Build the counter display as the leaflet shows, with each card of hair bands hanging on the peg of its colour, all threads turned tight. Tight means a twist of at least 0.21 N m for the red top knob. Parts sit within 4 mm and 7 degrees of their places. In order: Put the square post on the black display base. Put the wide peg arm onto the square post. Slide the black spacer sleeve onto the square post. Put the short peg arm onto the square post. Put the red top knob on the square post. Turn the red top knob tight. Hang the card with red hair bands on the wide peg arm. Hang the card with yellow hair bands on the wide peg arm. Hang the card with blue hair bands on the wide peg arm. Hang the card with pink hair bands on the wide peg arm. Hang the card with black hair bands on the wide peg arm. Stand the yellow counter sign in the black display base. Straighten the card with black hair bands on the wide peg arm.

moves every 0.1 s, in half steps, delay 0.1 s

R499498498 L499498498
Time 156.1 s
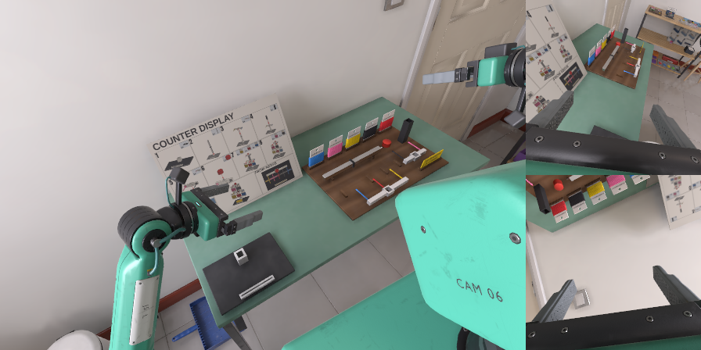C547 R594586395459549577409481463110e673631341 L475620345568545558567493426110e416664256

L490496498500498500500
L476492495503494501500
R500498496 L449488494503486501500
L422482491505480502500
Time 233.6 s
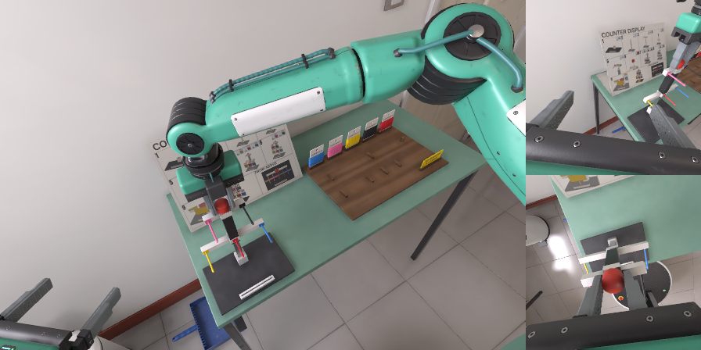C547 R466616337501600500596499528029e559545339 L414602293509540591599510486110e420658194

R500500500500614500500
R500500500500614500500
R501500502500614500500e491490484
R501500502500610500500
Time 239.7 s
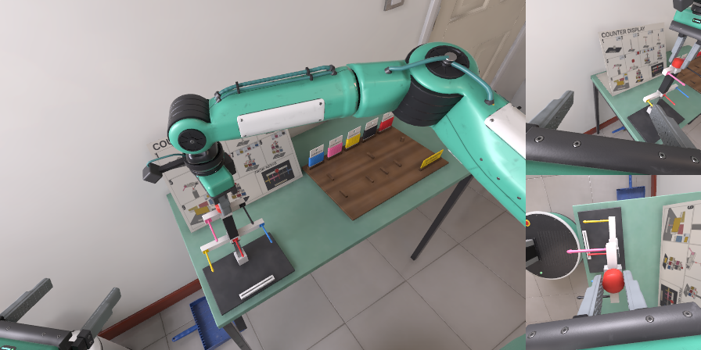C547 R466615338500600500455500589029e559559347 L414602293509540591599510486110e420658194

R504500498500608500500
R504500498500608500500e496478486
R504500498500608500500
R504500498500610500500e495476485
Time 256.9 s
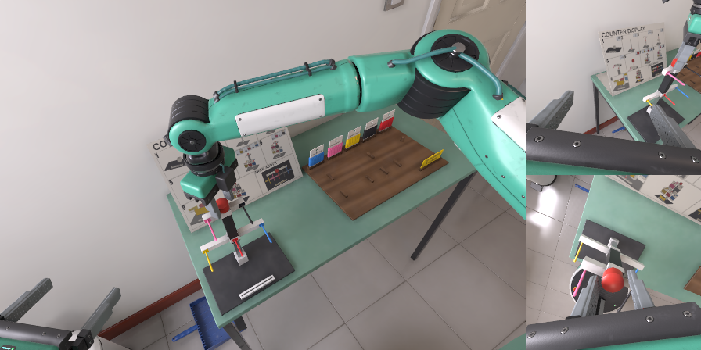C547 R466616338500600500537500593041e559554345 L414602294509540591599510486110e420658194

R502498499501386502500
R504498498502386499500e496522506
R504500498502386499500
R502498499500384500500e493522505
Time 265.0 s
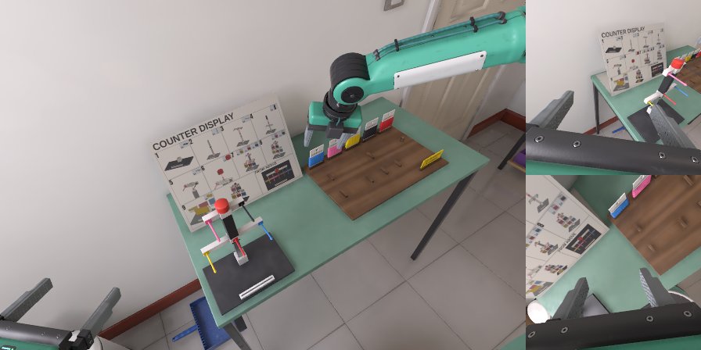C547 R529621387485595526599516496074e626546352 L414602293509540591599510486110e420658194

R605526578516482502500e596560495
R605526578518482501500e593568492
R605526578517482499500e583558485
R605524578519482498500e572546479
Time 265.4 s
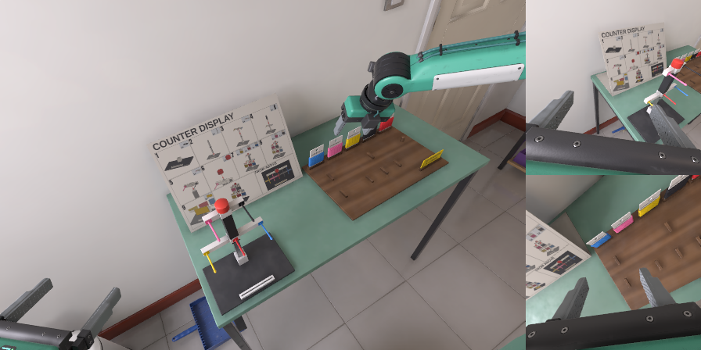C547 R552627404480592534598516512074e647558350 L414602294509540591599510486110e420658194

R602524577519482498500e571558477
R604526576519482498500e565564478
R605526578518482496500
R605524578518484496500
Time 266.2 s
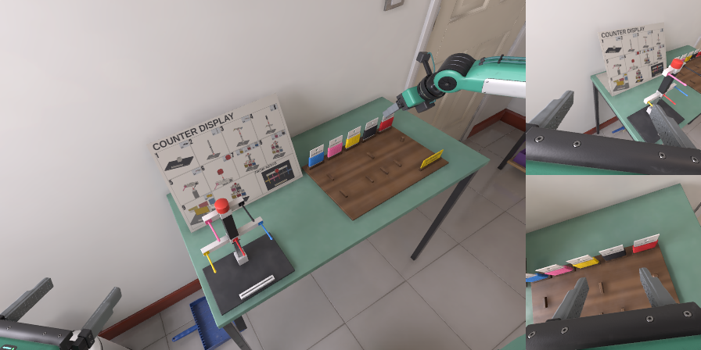C547 R596639438472582550591506541074e671578341 L414602294509540591599510486110e420658194

R540550570512490497500e474522525
R515552559508494499500
R498542540
R491528524
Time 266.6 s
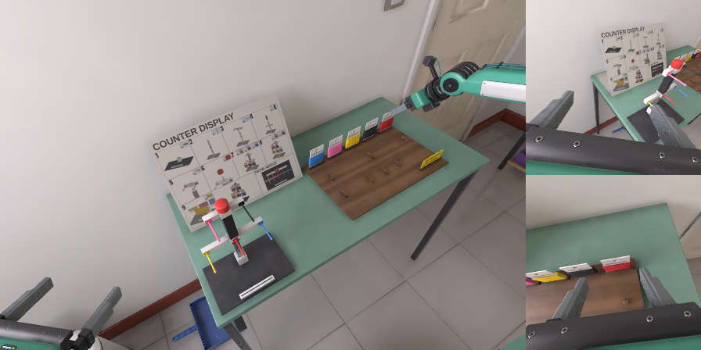C547 R607650454469578555587500548074e668583344 L414602294509540591599510486110e420658194

R491512510
hold
hold
hold
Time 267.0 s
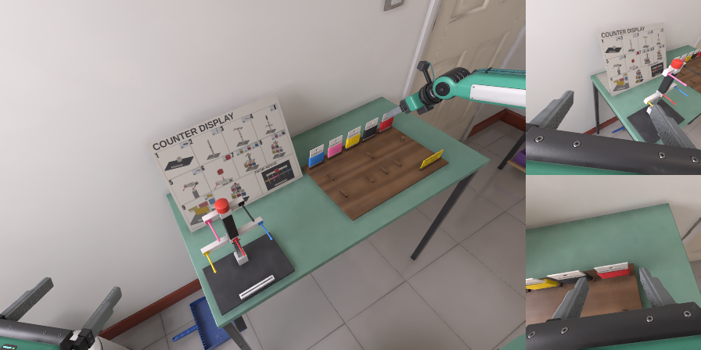C547 R606654457469577556588500548074e664585347 L414602294509540591599510486110e420658194

hold
hold
R498496496
R496496495
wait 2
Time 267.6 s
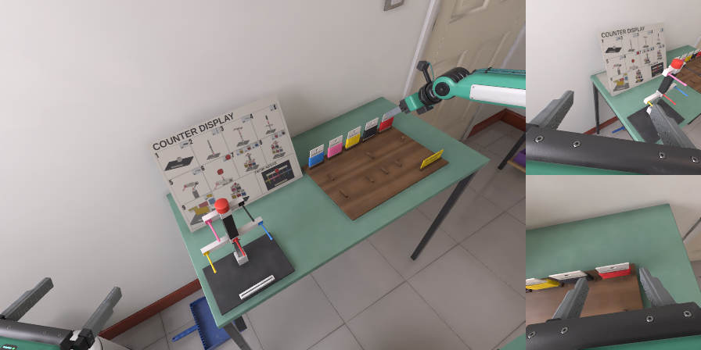C547 R605654457469577556588500548074e664585347 L414602294509540591599510486110e420658194

hold
R494510507500500500494
R489522516
R486530522
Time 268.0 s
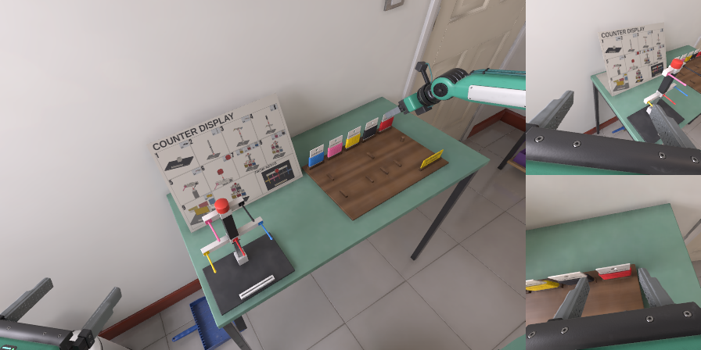C547 R604655458469577555588500548067e663585348 L414602293509540591599510486110e420658194

R488532523
R489528520
R492520517
R495510509
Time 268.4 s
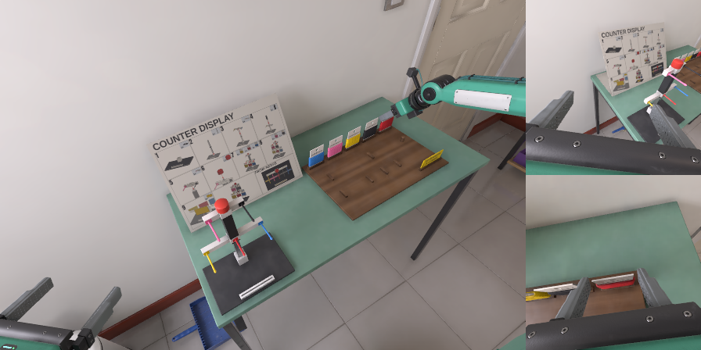C547 R602662463469577555587500548068e657590352 L414602294509540591599510486110e420658194

R498502501
hold
R499496498502500499492
R501498497
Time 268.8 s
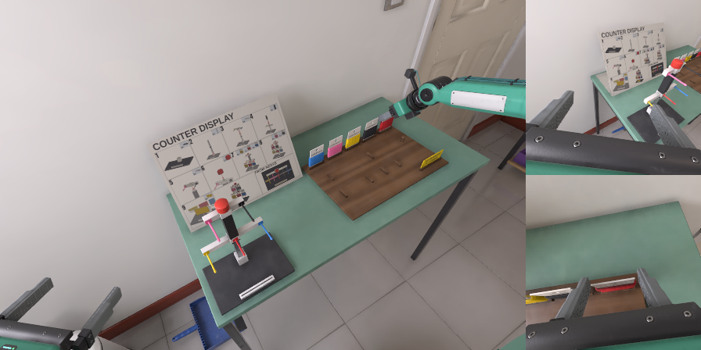C547 R601663464469577556588500548066e655591353 L414602294509540591599510486110e420658194

R501498497500500500492
hold
R499498498500500500492
hold
R499496498
R501488497
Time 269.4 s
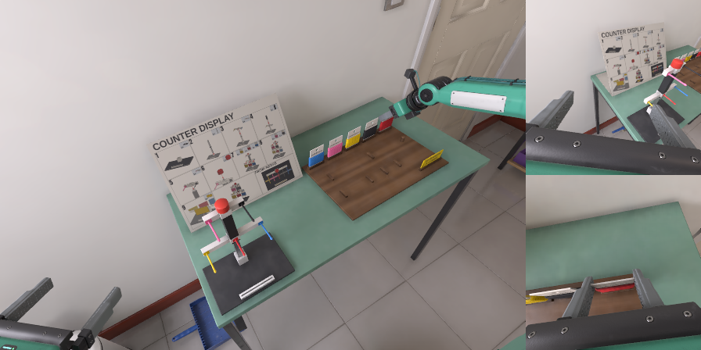C547 R601663464470577556588500548055e655591353 L414602294509540591599510486110e420658194

R501476497
R501470497e498486501
R501472497e496482502
R499482498e496492502
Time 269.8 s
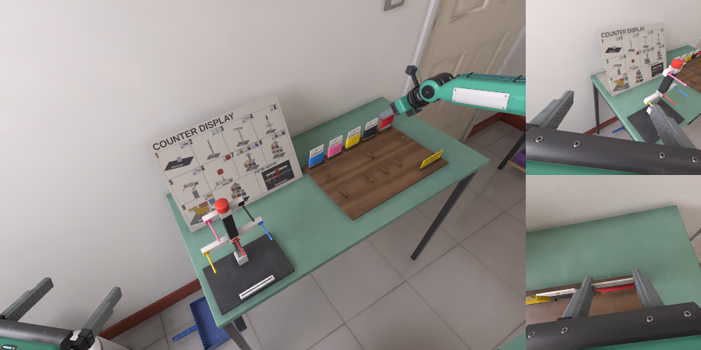C547 R601660464469577556588500548055e656589353 L414602294509540591599510486110e420658194

hold
hold
hold
R507490486
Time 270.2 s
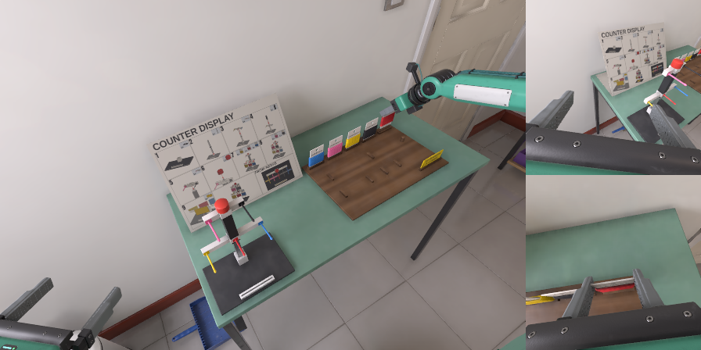C547 R601658464469577556588500548055e656588352 L414602294509540591599510486110e420658194

R513482470
R521468445
R520460421
R496462401
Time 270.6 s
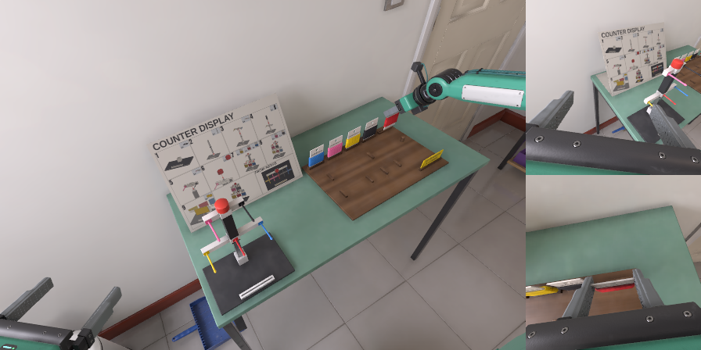C547 R604654458470577556588500548055e663585348 L414602294509540591599510486110e420658194

R467474390e550480456
R437488388e533494470
R421496391e521508482
R415498393
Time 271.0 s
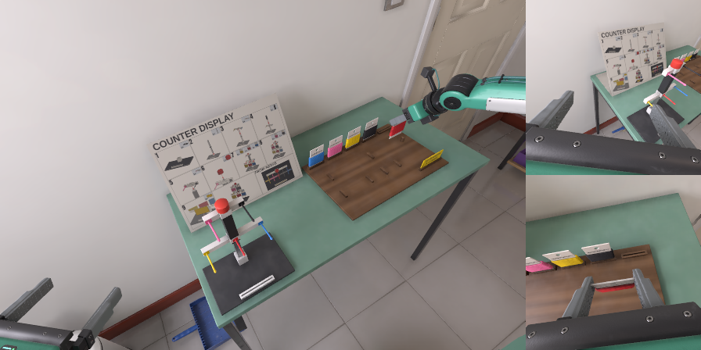C547 R598649436470577556588499548055e675582338 L414602293509540591599510486110e420658194

R415498393
R415498391500498500500
R415498391e478492519
R417498392e470490526
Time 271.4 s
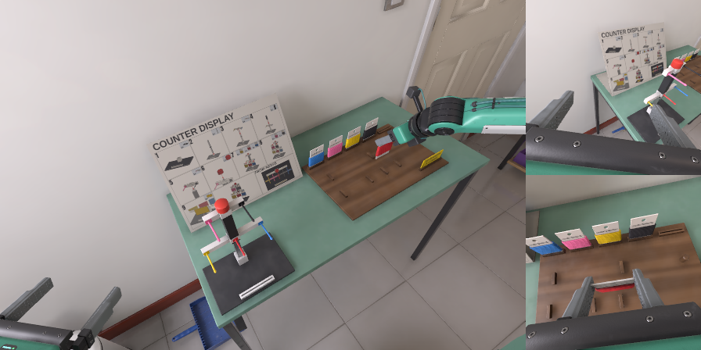C547 R580649414470577556588499548055e675583338 L414602294509540591599510486110e420658194

R417498392e458492534
R416500395e444490542
R415500398e430492549
R412498399e417490554
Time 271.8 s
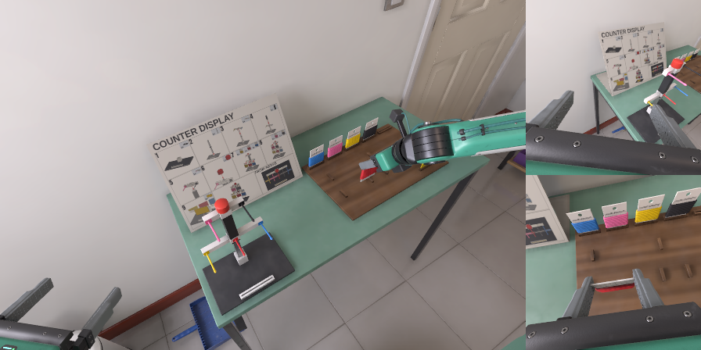C547 R562649391470577556587499548055e667581345 L414602294509540591599510486110e420658194

R412500399e402492556
R408500401e383494556
R407498403e372494552
R405498404e358498545
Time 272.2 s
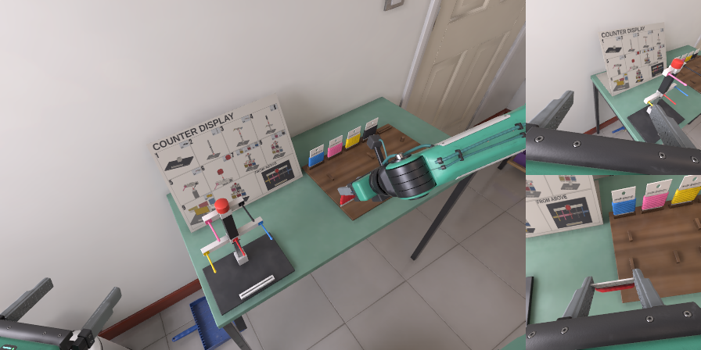C547 R542649369470577556588499548055e646579357 L414602294509540591599510486110e420658194

R404498407e352500535
R404500407e344504523
R404498407e343506511
R405496409501498502500e345508496
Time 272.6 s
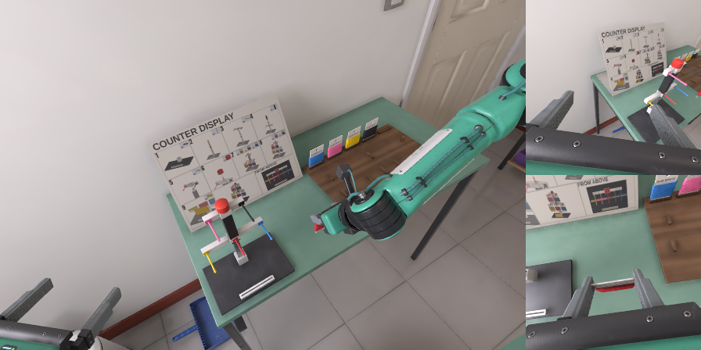C547 R521649349470577556587499548055e614579364 L414602294509540591599510486110e420658194

R405500409e351512485
R405498409e354514473
R406498411e360514461
R408498420e375514455
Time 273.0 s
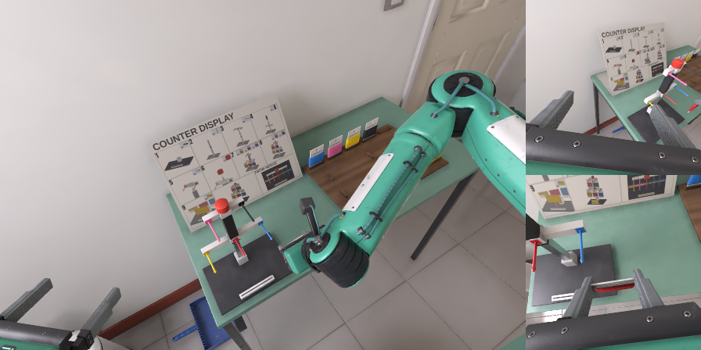C547 R500649330469577556587499549055e581581361 L414602294509540591599510486110e420658194

R412498439e397512456
R426498476e436508469
R441498511
R463498530
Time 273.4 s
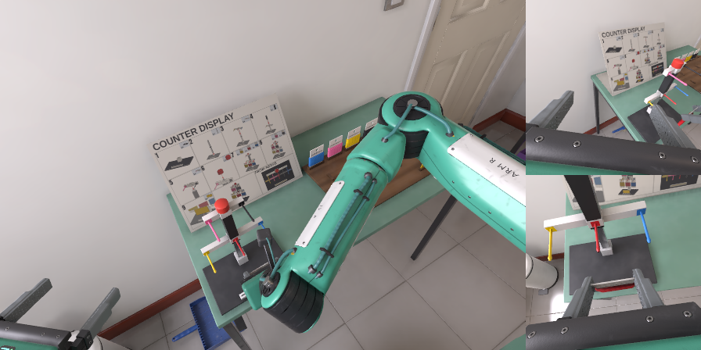C547 R480648317469577557587499549055e559583353 L414602293509540591599510486110e420658194

R478498529
R492496517
hold
R502498499
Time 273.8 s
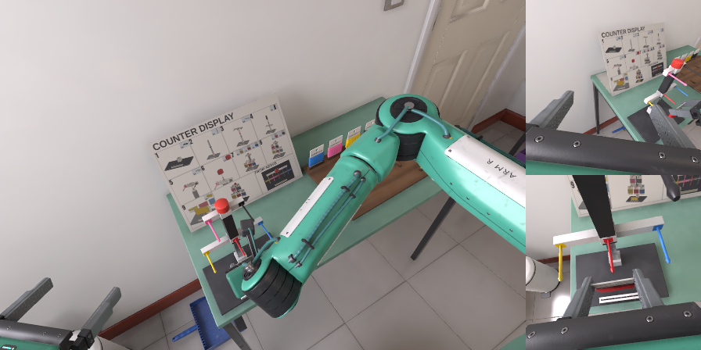C547 R474649322469577556587499549055e558584352 L414602294509540591599510486110e420658194

hold
hold
hold
R504498500
R506498499
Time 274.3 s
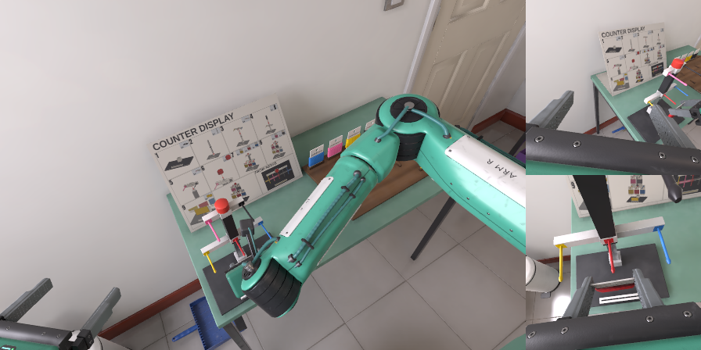C547 R474649322469576556587499549055e558584352 L414602294509540591599510486110e420658194

hold
hold
hold
R499498507
R494498516
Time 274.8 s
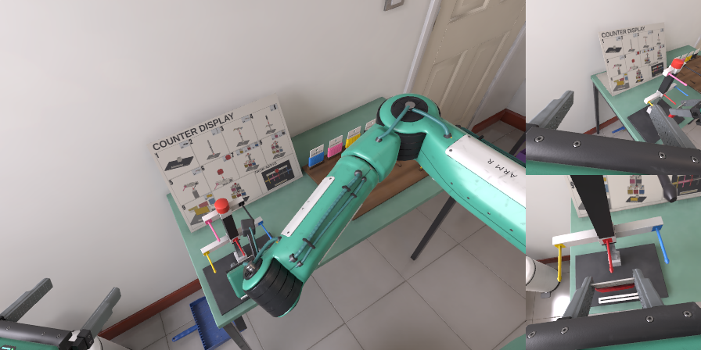C547 R475649323469576556587499549055e559584353 L414602294509540591599510486110e420658194

R492498521
R491498519
R490498522e503494501
R490498522
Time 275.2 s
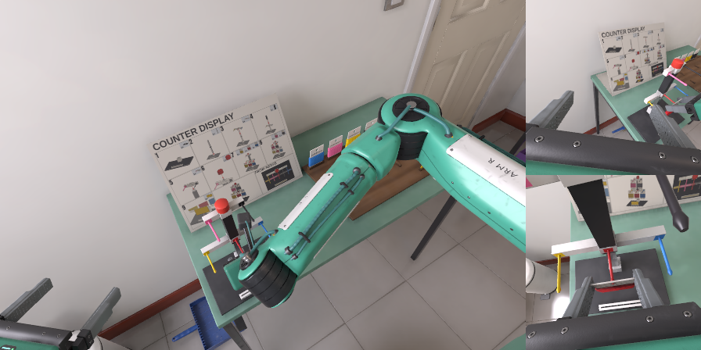C547 R472649327469577556587499549055e560584353 L414602294509540591599510486110e420658194

R492498521
R492500517
R496500511
hold
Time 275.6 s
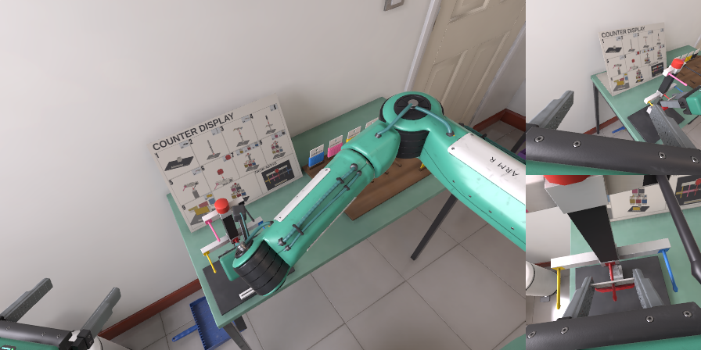C547 R470649331469577556587499549055e560584353 L414602294509540591599510486110e420658194

hold
hold
R504498498500500500511
hold
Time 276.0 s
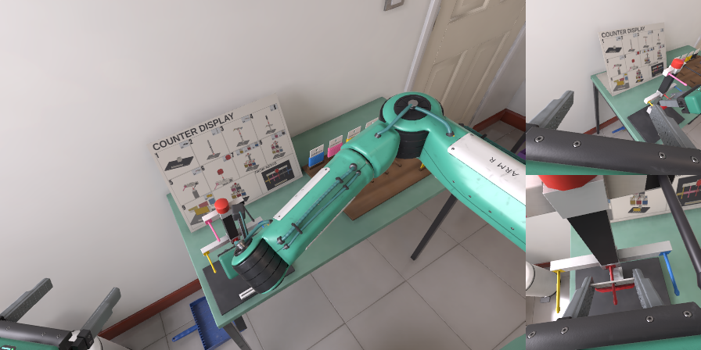C547 R470649332469577556587500549058e560584354 L414602293509540591599510486110e420658194

R502498499
hold
R506496493
R513490479
R524482465
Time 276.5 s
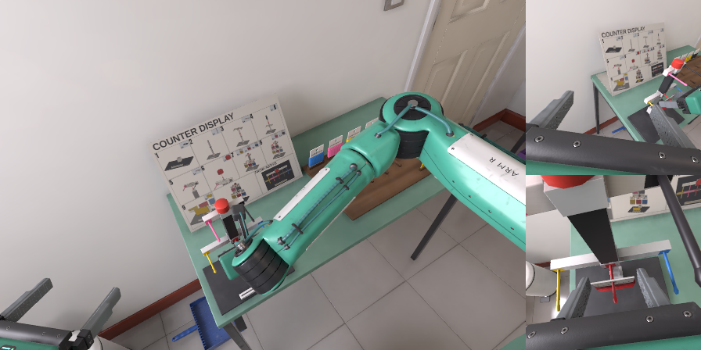C547 R470649331469577556587499549066e560584354 L414602294509540591599510486110e420658194

R538474453
R552470470e518480507
R562474512e548478520
R574476553e585478534
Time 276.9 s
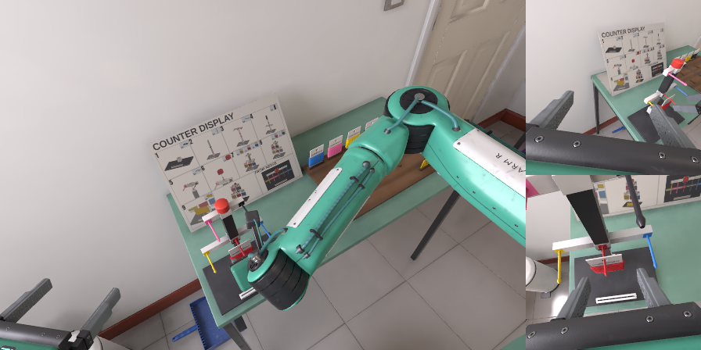C547 R479643324468576556587500549066e562581354 L414602293509540591599510486110e420658194

R585478583e614482539
R591478597e635486539
R595480600e642488529
R595484600500502500507e643490517
